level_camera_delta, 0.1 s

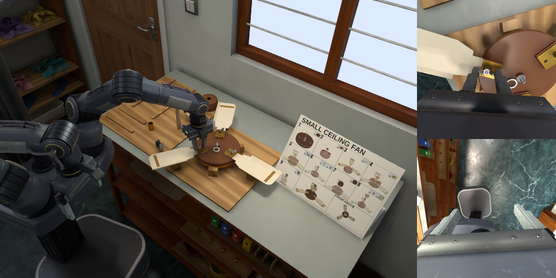R -345 801 602, 0 100 0, -39 0 -92, 110. L -48 1093 1093, 0 100 -1, 86 0 51, 32. Base. Camera 1201, -1 69 72, 100 1 0

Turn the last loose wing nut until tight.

R500500500500500500500 L500500500500501500468 B500500500
